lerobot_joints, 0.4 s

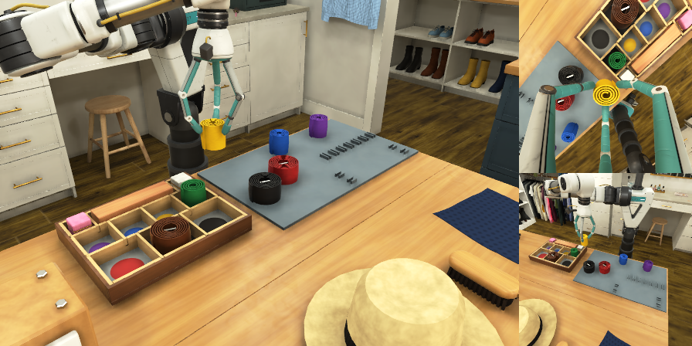R joints 114 73 -90 115 -80 109 43, 394 -333 174, 0 -9 -100, -100 1 0, 47, tips 0 -30 199, 27 15 199, -26 15 198. Torso joints 333. Base. Camera 937 -999 543, -47 73 -49, 84 54 -1
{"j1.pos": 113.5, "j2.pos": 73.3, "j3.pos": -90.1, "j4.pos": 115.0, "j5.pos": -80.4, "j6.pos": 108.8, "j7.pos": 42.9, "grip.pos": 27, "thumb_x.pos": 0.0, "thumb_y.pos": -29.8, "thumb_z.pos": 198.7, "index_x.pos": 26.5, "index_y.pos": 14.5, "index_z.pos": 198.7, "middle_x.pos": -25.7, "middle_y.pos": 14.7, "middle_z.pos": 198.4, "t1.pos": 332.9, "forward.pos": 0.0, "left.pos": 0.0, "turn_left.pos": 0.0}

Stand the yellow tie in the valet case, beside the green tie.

{"j1.pos": 111.8, "j2.pos": 87.2, "j3.pos": -88.2, "j4.pos": 111.1, "j5.pos": -87.3, "j6.pos": 111.4, "j7.pos": 23.9, "grip.pos": 18, "thumb_x.pos": 0.0, "thumb_y.pos": -20.8, "thumb_z.pos": 196.8, "index_x.pos": 16.0, "index_y.pos": 7.2, "index_z.pos": 195.7, "middle_x.pos": -16.0, "middle_y.pos": 8.9, "middle_z.pos": 195.7, "t1.pos": 333.1, "forward.pos": 0.1, "left.pos": 0.1, "turn_left.pos": 0.0}
